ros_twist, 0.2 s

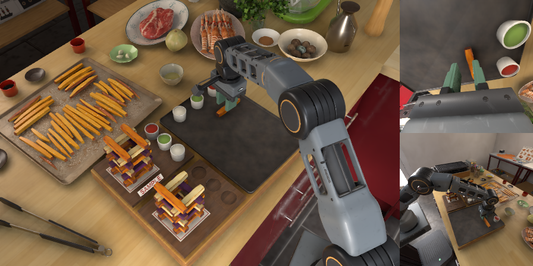R 521 -339 103, 1 1 -100, 94 -34 0, 26. Camera 196 384 930, 31 -54 -78, -87 -49 -1

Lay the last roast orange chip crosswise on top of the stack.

twist: {linear: {x: 0.009, y: -0.069, z: -0.045}, angular: {x: 0.02, y: 0.02, z: 0.26}}
gripper: {position: 0.026}
